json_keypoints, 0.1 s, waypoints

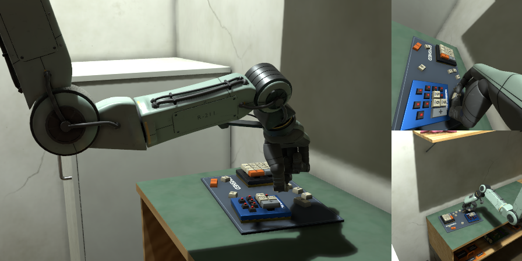R 609 0 57, 9 -9 -99, 77 64 1, 4, tips 22 38 129, 25 69 131, 8 53 79, -13 50 70. Camera 62 -713 394, 42 88 -23, 90 -44 -2
{"arm": {"points": [599.0, 10.9, 176.1, 600.1, -7.8, 57.0, 618.5, 7.4, 57.2], "thumb": [22.3, 38.0, 128.7], "index": [24.6, 69.2, 130.8], "middle": [8.3, 52.7, 78.6], "ring": [-13.4, 50.3, 69.5]}}

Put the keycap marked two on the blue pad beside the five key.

{"arm": {"points": [540.3, 34.8, 171.4, 549.3, 20.3, 52.2, 556.6, 38.9, 52.2], "thumb": [22.6, 41.9, 127.2], "index": [24.7, 65.5, 129.3], "middle": [8.3, 52.7, 78.5], "ring": [-13.4, 50.3, 69.4]}}
